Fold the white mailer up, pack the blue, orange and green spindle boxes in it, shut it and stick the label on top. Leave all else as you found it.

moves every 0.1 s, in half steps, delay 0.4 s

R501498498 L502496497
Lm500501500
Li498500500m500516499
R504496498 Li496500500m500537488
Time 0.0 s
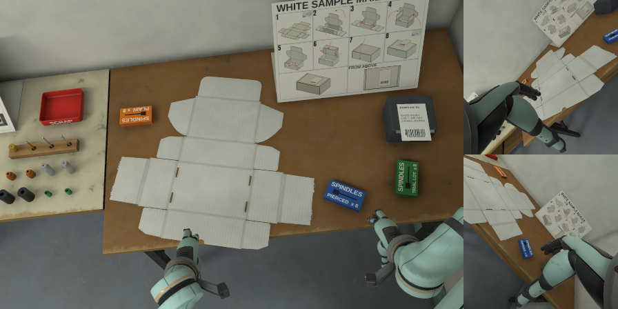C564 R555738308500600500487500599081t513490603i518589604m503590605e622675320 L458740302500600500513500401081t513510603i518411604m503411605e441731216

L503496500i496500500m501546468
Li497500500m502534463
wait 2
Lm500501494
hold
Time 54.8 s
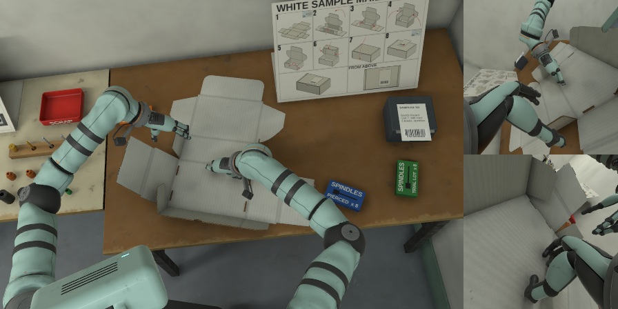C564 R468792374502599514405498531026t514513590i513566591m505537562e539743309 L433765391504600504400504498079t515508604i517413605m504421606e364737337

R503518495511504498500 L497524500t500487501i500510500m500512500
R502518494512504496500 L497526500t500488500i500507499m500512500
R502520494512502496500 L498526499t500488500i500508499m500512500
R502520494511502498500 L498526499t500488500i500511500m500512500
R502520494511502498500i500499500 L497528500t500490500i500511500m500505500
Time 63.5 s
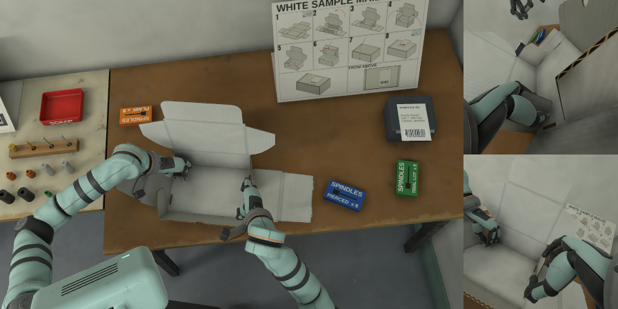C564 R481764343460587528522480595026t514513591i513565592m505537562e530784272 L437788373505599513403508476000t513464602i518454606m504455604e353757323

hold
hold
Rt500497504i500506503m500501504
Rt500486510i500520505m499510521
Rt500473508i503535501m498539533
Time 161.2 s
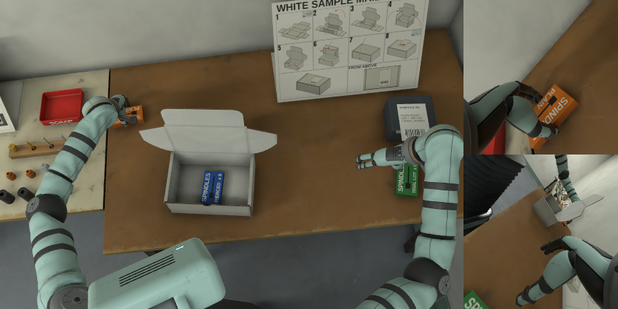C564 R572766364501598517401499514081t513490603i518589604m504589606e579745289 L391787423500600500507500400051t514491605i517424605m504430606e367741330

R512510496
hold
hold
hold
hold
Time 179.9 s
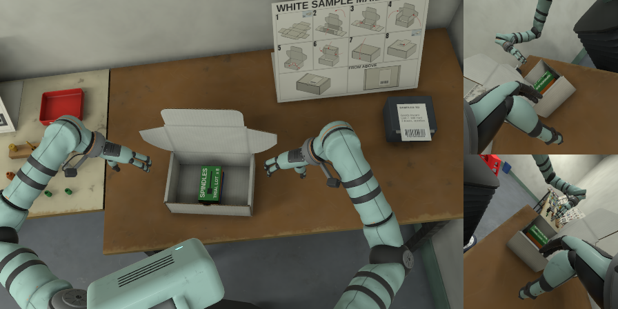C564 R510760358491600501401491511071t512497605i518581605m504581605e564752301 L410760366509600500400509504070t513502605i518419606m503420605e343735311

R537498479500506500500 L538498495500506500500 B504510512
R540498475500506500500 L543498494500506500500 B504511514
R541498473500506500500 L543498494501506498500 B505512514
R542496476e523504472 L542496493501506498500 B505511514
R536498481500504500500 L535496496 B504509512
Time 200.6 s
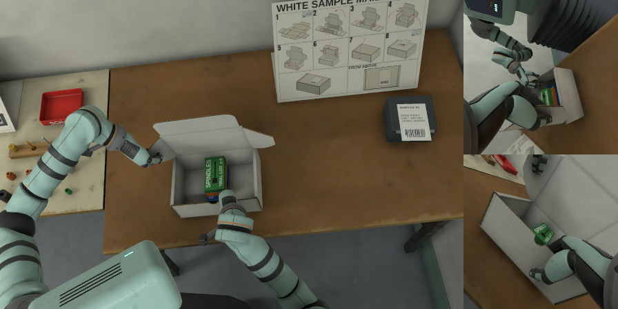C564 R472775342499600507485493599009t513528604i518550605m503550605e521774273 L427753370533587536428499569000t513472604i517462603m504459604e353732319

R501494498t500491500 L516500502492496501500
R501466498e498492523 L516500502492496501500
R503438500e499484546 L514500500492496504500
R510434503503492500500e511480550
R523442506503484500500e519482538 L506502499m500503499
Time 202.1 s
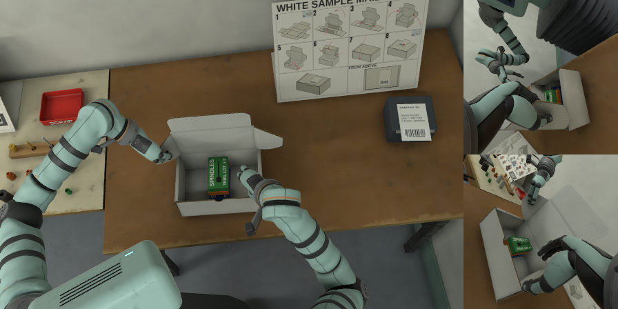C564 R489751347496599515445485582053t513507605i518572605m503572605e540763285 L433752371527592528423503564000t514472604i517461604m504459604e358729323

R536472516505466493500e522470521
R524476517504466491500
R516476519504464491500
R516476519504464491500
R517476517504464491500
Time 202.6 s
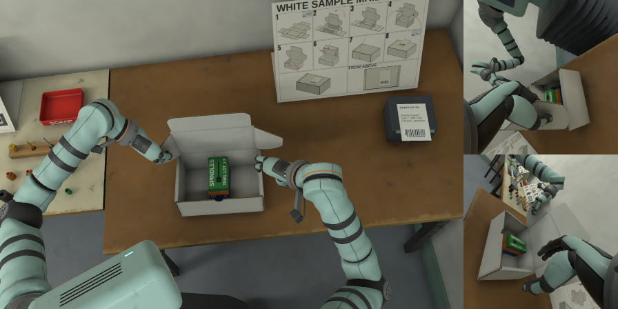C564 R502743351491598520420481556053t513507605i518572605m503572605e551756286 L433752371527592528423503564000t514472604i517461604m504459604e359729323

R517476517504466491500e506464533
R519476518504466491500e503464534
R517478517504464491500e503460534
R509482519504464491500e497462532
R499488519504466491500e490466535
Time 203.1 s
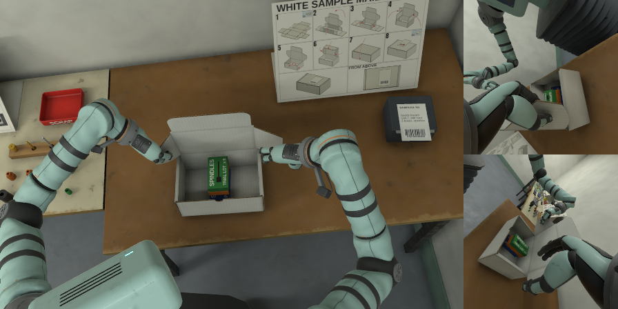C564 R507737356493597522404487525053t513507605i518572605m503572605e555746294 L433752371527592528423503564000t514472604i517461604m504459604e359729323

R488492516505466489500e483472534
R482498519507464490500
R479498519506464492500
R477500518504466491500
R477500518506466492500
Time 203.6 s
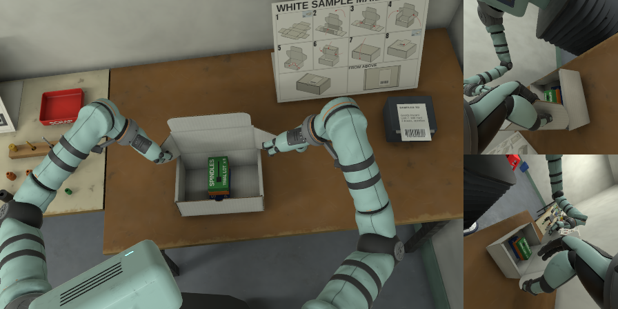C564 R509733362494597523401496490053t513507605i518572605m503572605e555735303 L433752371527592528423503564000t514472604i517461604m504459605e358729323

R480498518506466492500 Lt503488496i500506497m500502499
R489496509503480495500
R496496502
hold
hold
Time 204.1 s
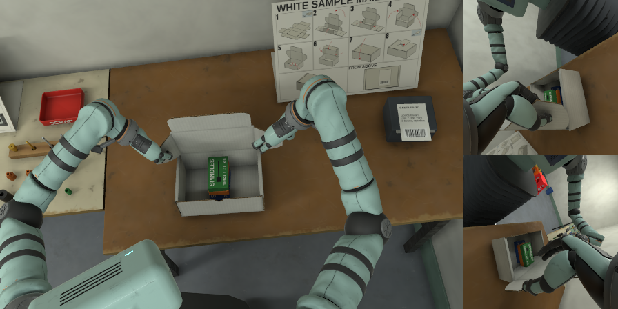C564 R503733368493596525410505457053t513507605i518572605m503572605e549728312 L433752371527592528423503564000t514472604i517461604m504459605e358729323

R503500492506496499500 L501504491504500501500
R502502487511492495500 L502504484510500500500
R500502486511492495500 L503504482510500500500
R500502486511492495500 L503506482510500500500
R500502486512492496500 L503504482510500500500
R500502486510492497500e510506490 L500502483510500500500
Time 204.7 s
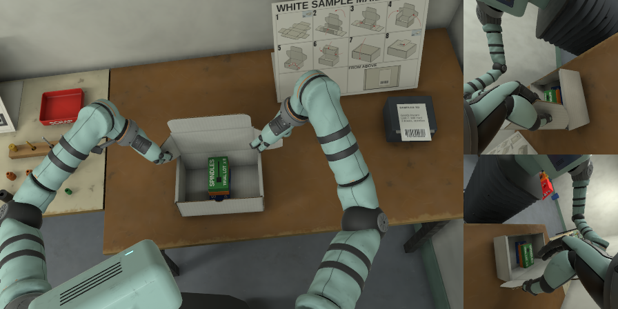C564 R502733368493596528413508451053t513507605i518572605m503572605e547727314 L433752370527592530423502564000t513471604i518461604m504459605e358729323

R500500490507496497500e509500494 L501500488
hold
L501500496500500500500
hold
hold
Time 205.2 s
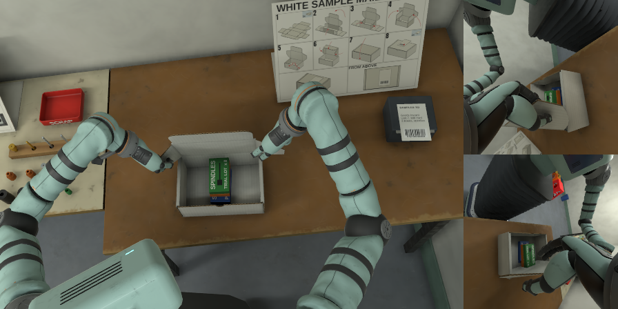C564 R502734365494593537418517446053t513507605i518572605m503572605e550729311 L433753366527588539423495564000t513471604i518461604m504458605e354733319

L498498499t503492498i499505498
Lt501497499i500502499m500501499
L499498502t500501500i500499500m500499500
Lt500501500
L498498499t500501500i500498500m500498500
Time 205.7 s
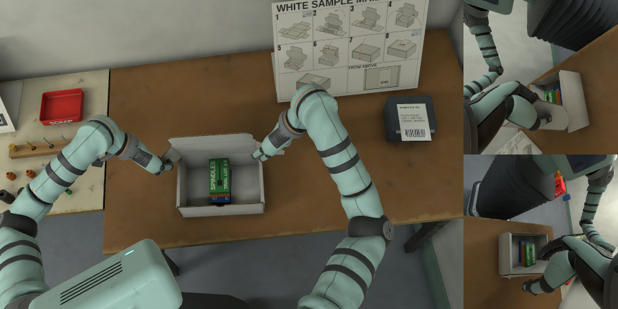C564 R502734365495592539418518446053t513507605i518572605m503572605e550729311 L433753366527588540423495564000t513471604i518461604m504458605e354733318

L498498499t501502500i500497500m500497500
L497496500t501505500i501492501m500492500
L497492500499498502500t501512500i500484501m500486500
L494478498493492507500t501519499i500479501m500485500
L491460496486484512500t500520500i499478501m500484501
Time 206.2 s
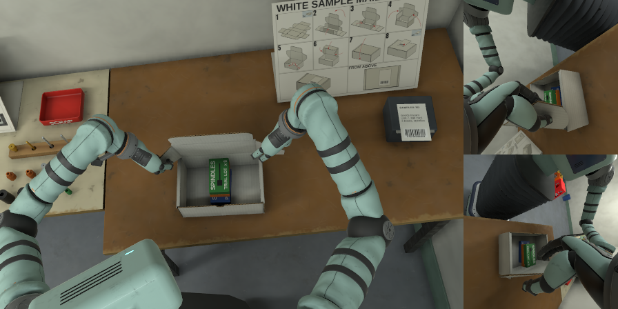C564 R502734365495592538418518446053t513507605i518572605m503572605e550729311 L433753366527588540423495564003t512474604i518460604m504457605e354733319

L489444495488478514500t499512500i499484500m500484500
L491438491492476514500t499503500i500491500m500489500
L496436478499474509500t500498500i500496500
L499442467505472503500t500497500e481468496
L499464474504482501500e488486496
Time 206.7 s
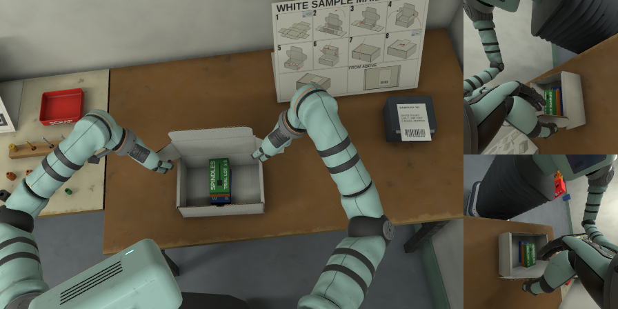C564 R502734365495592538418518446053t513507605i518572605m503572605e550729311 L431749366520591536420494559041t513492604i518437605m503439605e353728321

hold
hold
hold
hold
hold
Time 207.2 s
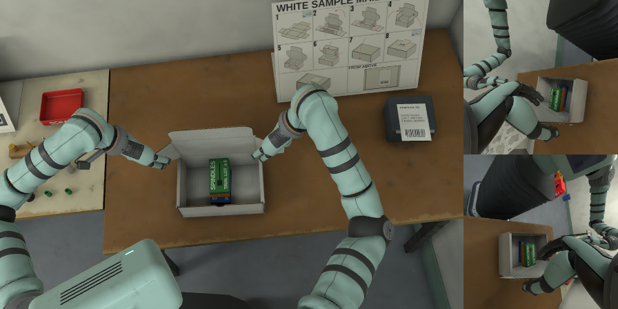C564 R502734365495592539418518446053t513507605i518572605m503572605e550729311 L429735361505592538409489539053t513494604i518428605m503428605e349716322

L501496496502500501500
L501496496
hold
hold
R500498497
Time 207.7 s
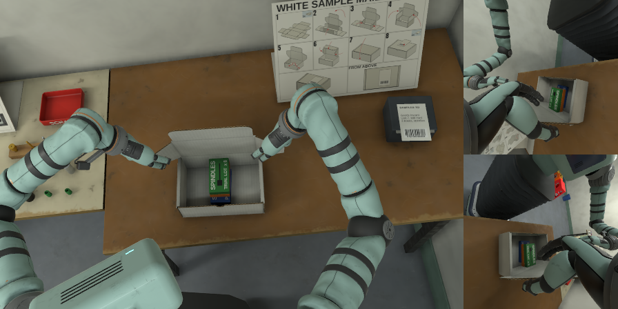C564 R502734365495592538418518446053t513507605i518572605m503572605e550729311 L429735361505592538409489539053t513494604i518428605m503428605e349717322

L498496499 B500499501
R498498496 L496496499500502500500 B500497503
R496498495 L496496499 B500494504
R493498495500502500500 L494498501500502500500 B500491506
R493498495499504502500 L495498504500504500500 B499490507
R493496495499504502500 L493496503 B499488508
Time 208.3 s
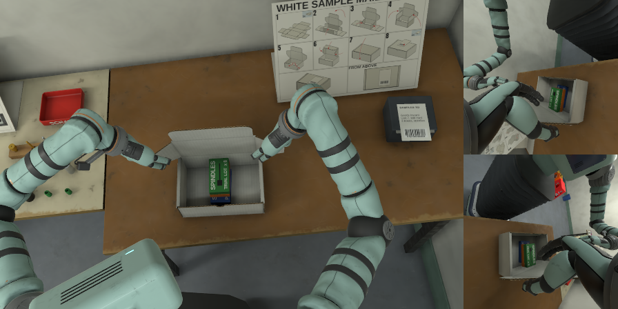C564 R502735365495592538418518446053t513507605i518572605m503572605e550729311 L429735361505592538409488539053t513494604i518428605m503428605e349716322

R490496493500504500500 L489496502500504500500 B500487510
R489496492500504500500 L489496505 B500486511
R489498495500504500500 L488498506500504500500 B499485510
R489498495500504500500 L489498505502504501500 B499485510
R490496493500504500500 L490496503502504501500 B499485511
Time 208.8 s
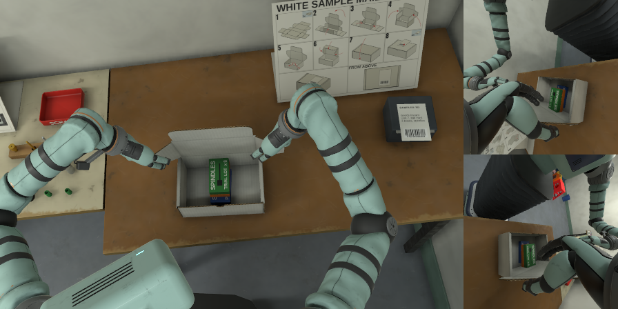C564 R502735365494592538418517445053t513507605i518572605m503572605e553730313 L429735361505592538409489540053t513494604i518428605m503428605e351716318

R489496495502504501500 L488496504500504500500 B500486510
R489498495 L488498504500504500500 B500487509
R491498496500502500500 L489498505 B499489508
R492498494500504500500 L492498501500502500500 B499491507
R492496494 L493496500500502500500 B500493505
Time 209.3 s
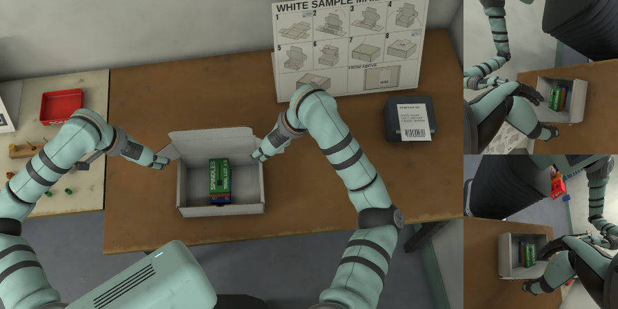C564 R502735365495592538418518445053t513507605i518572605m503572605e557730317 L429735361505592538409488539053t513494604i518428605m503428605e355716312

B500495503
L497498500 B500497502
hold
hold
R498496496
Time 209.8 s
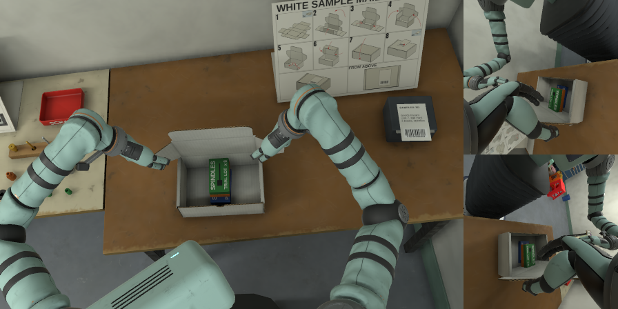C564 R502735365494592538418518445053t513507605i518572605m503572605e559731319 L429735361505592538409489539053t513494604i518428605m503428605e358716309

hold
hold
R502498501t500501500i500499500m500499500 L502498501t500499500i500501500m500501500
R504504515499506502500 L507504517498496496500t500498500
R506512529497512505500t501511500i500493500m500497500 L513512534497492493500t501489500i500507500m500503500
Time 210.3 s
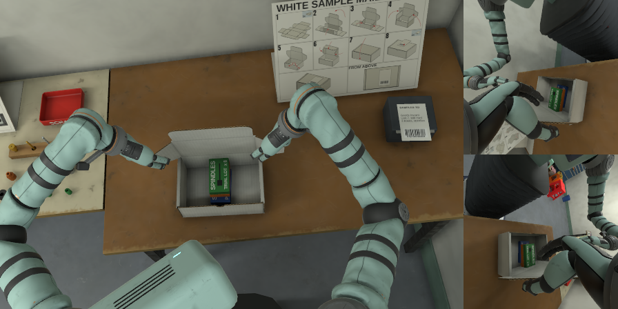C564 R501735365494592538418517445053t513507605i518572605m503572605e560731320 L429735361505592538409489539053t513494604i518428605m503428605e359716308

R506526526498510503500t500502500i500498500m500498500 L511524530499492494500t500497500i500502500m500502500
R503536517t500508500i500494500m500496500 L504536518t500492500i500505500m500503500
R501540508500502500500t500498500i500501500m500498500 L500540507t500502500i499500500
R499538504i500501500 L499538504t500502500i499500500
R499522502t500497500e483522493 L502522501i500499500
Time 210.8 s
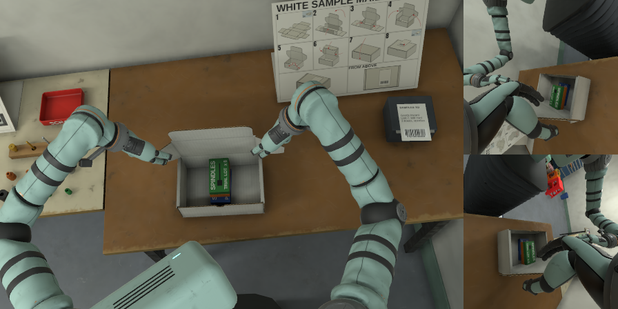C564 R502736369494593537416515448048t513510605i518569605m503571605e558732320 L430736365506593537407492536048t513490604i518430605m503429605e361717310

L501504498
hold
hold
R501496496499510504500t500503500i500497500m500497500 L502498497500494497500t500497500i500503500m500503500
R500498493499518509500t500505500i500495500m500495500 L502498494499486494500t500495500i500505500m500505500
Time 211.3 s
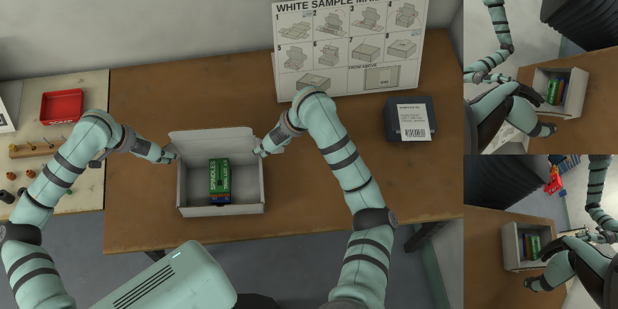C564 R502746372494593536414514450044t513511605i518568605m503568605e555739318 L431746369506593537406493535043t513488604i517433605m503432605e363724310

R500498490499520512500t500505500i500495500m500495500 L503498492499484492500t500495500i500505500m500505500
R500498490499522512500t500505500i500495500m500495500 L502498494499484492500t500496500i500505500m500505500
R500500490497522510500t500505500i500495500m500496500 L502498494499484492500t500496500i500504500m500505500
R497500490497522510500t500504499m500498500 L502498494499482492500t500499500i500501500m500501500
R497498490498526513500t501515496i500491498m500496499 L503498492500478490500t500491498i500506499m500503499
